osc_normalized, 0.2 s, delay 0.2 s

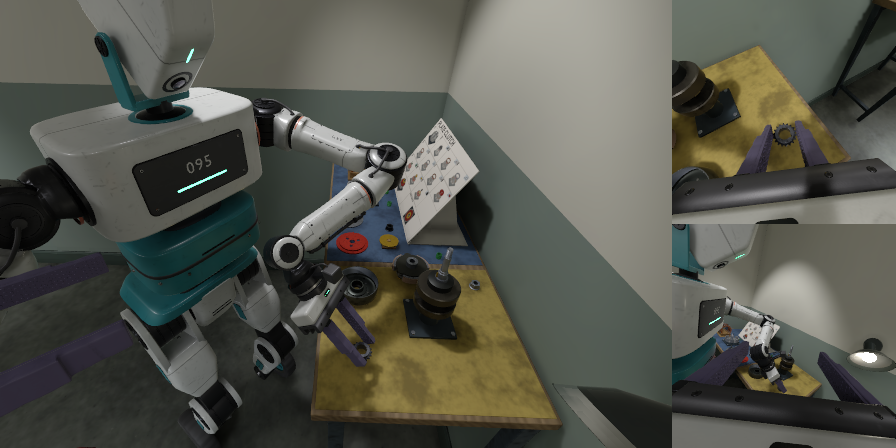R 330 -229 402, 22 97 -7, 97 -21 14, 128. L 477 59 71, 64 14 -76, 21 -98 0, 42. Base. Camera 632 -250 649, -47 64 -61, 80 60 1

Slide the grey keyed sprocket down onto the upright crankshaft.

[0.000, 0.000, 0.000, 0.000, 0.000, 0.000, -1.00, 0.046, 0.139, 0.237, 0.001, -0.002, -0.139, 0.50, 0.000, 0.000, 0.000]
